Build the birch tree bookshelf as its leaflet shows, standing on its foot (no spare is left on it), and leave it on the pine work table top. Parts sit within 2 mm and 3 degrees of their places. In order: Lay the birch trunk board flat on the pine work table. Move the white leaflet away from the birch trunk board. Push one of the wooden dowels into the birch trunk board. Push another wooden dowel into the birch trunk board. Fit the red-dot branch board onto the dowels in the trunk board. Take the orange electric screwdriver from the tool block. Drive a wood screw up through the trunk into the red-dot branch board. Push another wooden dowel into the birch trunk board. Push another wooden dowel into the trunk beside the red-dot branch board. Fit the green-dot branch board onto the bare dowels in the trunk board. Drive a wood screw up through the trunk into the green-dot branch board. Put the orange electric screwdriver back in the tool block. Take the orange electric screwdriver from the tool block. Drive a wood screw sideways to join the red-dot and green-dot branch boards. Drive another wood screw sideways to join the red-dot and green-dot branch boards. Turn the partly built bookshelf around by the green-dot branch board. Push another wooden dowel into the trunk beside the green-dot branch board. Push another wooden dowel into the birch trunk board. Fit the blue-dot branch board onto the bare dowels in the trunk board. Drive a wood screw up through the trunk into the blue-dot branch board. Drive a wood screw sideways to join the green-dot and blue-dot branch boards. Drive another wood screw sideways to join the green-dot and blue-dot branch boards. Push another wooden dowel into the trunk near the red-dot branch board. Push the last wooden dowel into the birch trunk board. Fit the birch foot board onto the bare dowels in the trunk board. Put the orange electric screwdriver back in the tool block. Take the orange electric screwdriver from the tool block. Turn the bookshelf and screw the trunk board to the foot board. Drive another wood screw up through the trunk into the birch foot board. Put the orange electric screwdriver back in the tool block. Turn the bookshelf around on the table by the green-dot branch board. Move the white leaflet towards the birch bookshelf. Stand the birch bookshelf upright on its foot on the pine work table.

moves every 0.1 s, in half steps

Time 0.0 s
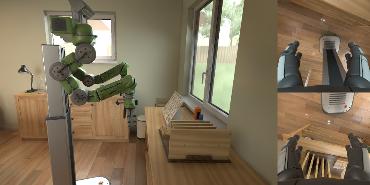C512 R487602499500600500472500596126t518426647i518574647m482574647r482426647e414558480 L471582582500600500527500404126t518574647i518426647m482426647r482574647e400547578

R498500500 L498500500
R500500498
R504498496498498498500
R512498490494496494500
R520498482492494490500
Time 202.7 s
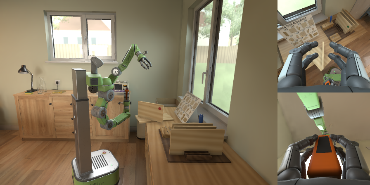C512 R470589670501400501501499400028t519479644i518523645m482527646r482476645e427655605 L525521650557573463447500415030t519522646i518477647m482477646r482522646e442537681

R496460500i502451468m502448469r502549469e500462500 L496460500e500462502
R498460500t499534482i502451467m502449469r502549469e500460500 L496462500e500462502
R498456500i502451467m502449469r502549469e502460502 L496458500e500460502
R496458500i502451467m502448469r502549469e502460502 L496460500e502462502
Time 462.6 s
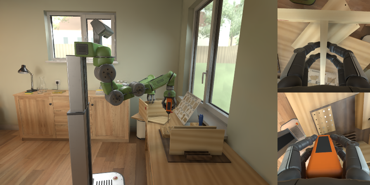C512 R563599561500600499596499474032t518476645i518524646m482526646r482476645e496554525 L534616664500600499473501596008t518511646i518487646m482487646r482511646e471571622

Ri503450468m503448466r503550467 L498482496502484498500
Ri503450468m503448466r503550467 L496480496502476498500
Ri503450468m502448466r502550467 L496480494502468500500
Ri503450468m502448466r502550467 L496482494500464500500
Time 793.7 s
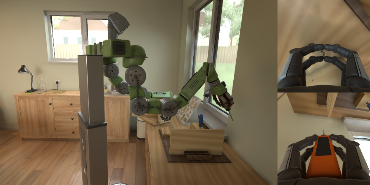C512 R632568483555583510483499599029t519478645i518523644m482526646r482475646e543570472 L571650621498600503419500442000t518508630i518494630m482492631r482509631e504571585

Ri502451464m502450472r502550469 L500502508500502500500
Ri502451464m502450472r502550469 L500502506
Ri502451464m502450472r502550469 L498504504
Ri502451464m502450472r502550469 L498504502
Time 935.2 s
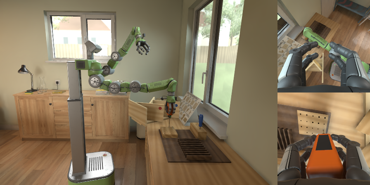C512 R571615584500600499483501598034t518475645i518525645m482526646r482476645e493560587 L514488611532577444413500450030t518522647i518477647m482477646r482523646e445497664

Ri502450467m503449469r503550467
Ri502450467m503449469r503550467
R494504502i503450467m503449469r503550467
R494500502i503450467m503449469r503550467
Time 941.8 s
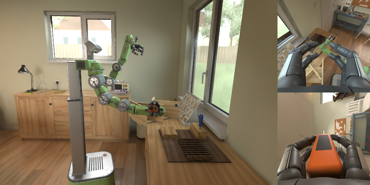C512 R524584513466460415499591458034t517475645i518525645m482526646r482476645e469601580 L503488627542553427413500450030t518522647i518477647m482477646r482523646e444524678

R476468534462500508500i504450466m504449469r504550468
R476470538464498508500i504450466m504449469r504550468
R476470542464498508500i504450466m504449469r504550468
R476474548464496508500i504450466m504449469r504550468
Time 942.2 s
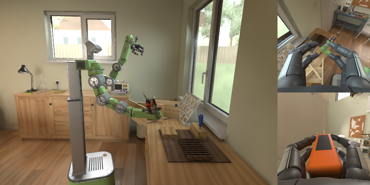C512 R520578521470438428495576436034t517475645i518525645m482526646r482476645e463606581 L503488627542553427413500450030t518522647i518477647m482477646r482523646e444524678

R476480550462496508500i503450466m504449469r504550468
R478486554462496510500i503450466m504449469r504550468
R478490556464496510500t501536483i503450466m504449469r504550468
R476496558464494510500i503450466m504449469r504550468
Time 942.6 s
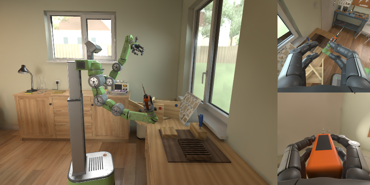C512 R516575531476421444494559420034t517474645i518525645m482526646r482476645e456611581 L503488627542553427413500450030t518522647i518477647m482477646r482523646e444524678

R474502560464494510500i503450466m504449469r504550468
R474508564464494510500i503450466m504449469r503550468
R476514566464494510500i503450466m504449469r503550468
R476522568464494512500i503450466m504449469r503550468
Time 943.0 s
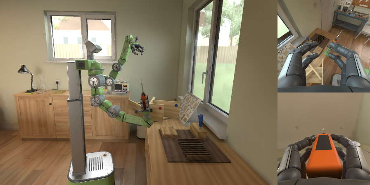C512 R511577547486406468495533406034t517475645i518525645m482526646r482476645e447616583 L503488627542553427413500450030t518522647i518477647m482477646r482523646e444524678

R476528568464492512500i503450466m504449469r503550468
R476532568466492512500i503450466m504449469r503550468
R476534564468494512500i503450466m504449469r503550468
R478530552474494510500i503450466m504449469r503550468e476508502
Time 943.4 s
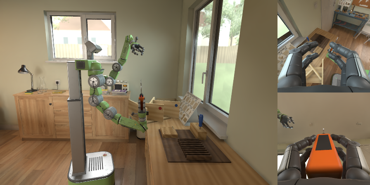C512 R507584561496400491498509400034t517475645i518525645m482526646r482476645e439620584 L503488627542553427413500450030t518522647i518477647m482477646r482523646e444524678

R484520536482496506500i503450466m504449469r503550468
R492508522490498504500i503450466m504449470r503550468
R496502510i503450466m504449470r503550468
Ri503450466m504449469r503550468
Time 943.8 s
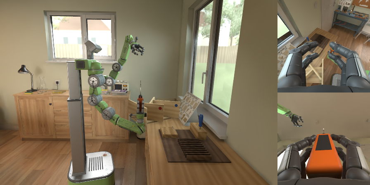C512 R506587567500400500500500400034t517475645i518525645m482526646r482476645e436620584 L503488627542553427413500450030t518522647i518477647m482477646r482523646e444525678

R496496500498500498500i503450466m504449469r503550468
Ri503450466m504449469r503550468
Ri503450466m504449470r503550468
Ri503450466m504449470r503550468
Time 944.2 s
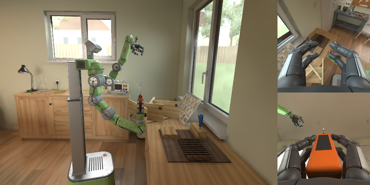C512 R505587567499400501500499400034t517475645i518525645m482526646r482476645e436620584 L503488627542553427413500450030t518522647i518477647m482477646r482523646e444524678

Ri503450466m504449470r503550468 B499503500
Ri503450466m504449469r503550468 B496513500
R496494504i503450466m504449470r503550468 B493527500
Ri503450466m504449470r503550468 B489541500
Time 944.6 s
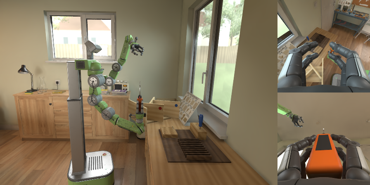C512 R503588570500400500500500400034t517475645i518525645m482526646r482476645e433620589 L502489630542554427413500450030t518522647i518477647m482477646r482523646e442525683

Ri503450466m504449470r503550468 B486551501
Ri503450466m504449470r503550468 B484557501
Ri503450466m504449470r503550468 B484559500
Ri503450466m504449470r503550468 B484558500
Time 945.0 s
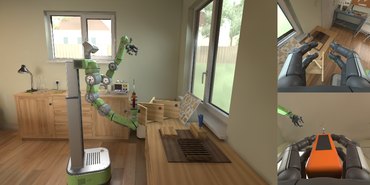C512 R490586593499400501500499400034t517475645i518525645m482526646r482476645e421620609 L488488654543553427414500450030t518522647i518477647m482477646r482523646e429524704

R502500494i503450466m504449470r503550468 B486552500
Ri503450466m504449470r503550468 B488544500
Ri503450466m504449470r503550468 B492532500
Ri503450466m504449470r504550468 B495517500
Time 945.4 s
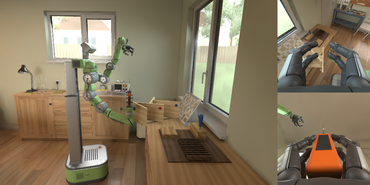C512 R480586610499400501500499400034t517475645i518525645m482526646r482476645e412620626 L478488671543553427413500450030t518522647i518477647m482477646r482523646e420525720

Ri503450466m504449470r504550468
Ri503450466m504449470r504550468
Ri503450466m504449470r504550468 L502500488500500500500
Ri503450466m504449470r504550468 L496498502
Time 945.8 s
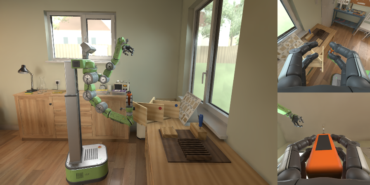C512 R481587609500400500500500400034t517475645i518525645m482526646r482476645e411620627 L479488670542553427413500450030t518522647i518477647m482477646r482523646e419525721

Ri503450466m504449470r504550468
Ri503450466m504449470r504550468
Ri503450466m504449470r504550468
Ri503450466m504449470r504550468
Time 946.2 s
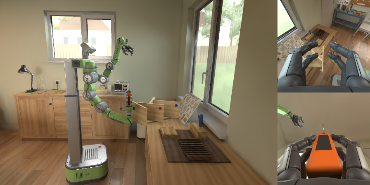C512 R480587611499400501500499400034t517475645i518525645m482526646r482476645e411620627 L478488672543553427414500450030t518522647i518477647m482477646r482523646e419525722

Ri503450466m504449470r504550468
Ri503450466m504449470r504550468
R498498500i503450466m504449470r504550468
R504508490i503450466m504449470r504550468
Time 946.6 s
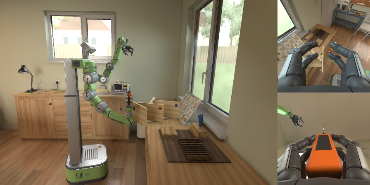C512 R480587610499400501500499400034t517475645i518525645m482526646r482476645e411620627 L478488671543553427413500450030t518522647i518477647m482477646r482523646e419525721

R510522480i503450466m504449470r504550468
R506534482i503450466m504449470r504550468
R496538496i503450466m504449470r504550468
R490530512500502500500i503450466m504449470r504550468
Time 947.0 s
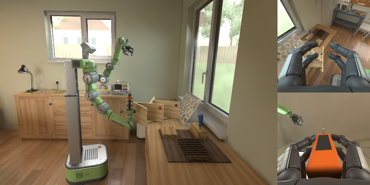C512 R482593607499400501500499400034t517475645i518525645m482526646r482476645e415622625 L478488671543553427414500450030t518522647i518477647m482477646r482523646e419525721

R488518522i503450466m504449470r504550468
R490506518i503450466m504449470r504550468
Ri503450466m504449470r504550468
Ri503450466m504449470r504550468
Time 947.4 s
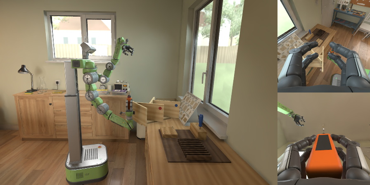C512 R480597610500400501499499400034t517475645i518525645m482526646r482476645e414624626 L478488671543553427414500450030t518522647i518477647m482477646r482523646e419525721

Ri503450466m504449470r504550468
Ri503450466m504449470r504550468
Ri503450466m504449470r504550468
R496498502i503450466m504449470r504550468 L494500504
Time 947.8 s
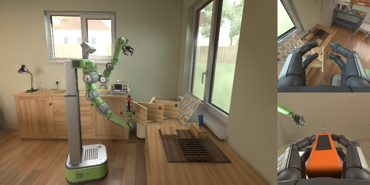C512 R480597610499400501499499400034t517475645i518525645m482526646r482476645e414624626 L478488671543553427413500450030t518522647i518477647m482477646r482523646e419525721

R496504502i503450466m504449470r504550468e502508500 L496508504e502510500
R498516502i503450466m504449470r504550468e502518500 L496518502e502520500
R498526500i503450466m504449470r504550468e502530500 L498530502e502530500
R498534500i503450466m504449470r504550468e504536500 L498538502e502538500
